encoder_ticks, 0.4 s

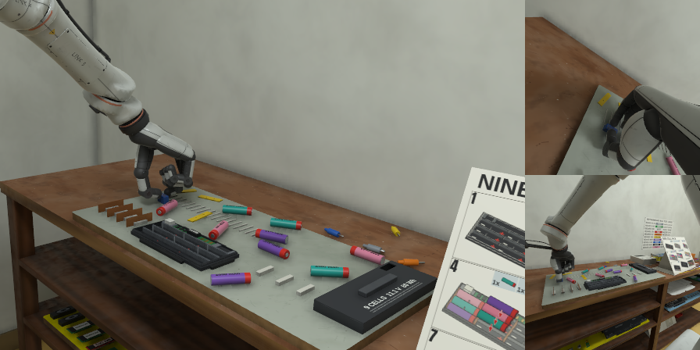R joints -26 22 101 -52 40 58, 676 229 26, 0 0 -100, 98 -22 0, 0, tips 24 50 154, 26 79 156, 9 62 103, -14 57 92, -30 56 83. Torso joints 372. Base. Camera -110 -701 437, 74 61 -28, 64 -76 5
1752,2297,3193,1460,2499,2713,0,24,50,154,26,79,156,9,62,103,-14,57,92,-30,56,83,372,0,0,2048

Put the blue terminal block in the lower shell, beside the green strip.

1753,2286,3185,1474,2516,2685,0,25,54,152,27,75,155,9,62,96,-14,57,85,-29,57,77,372,0,0,2048
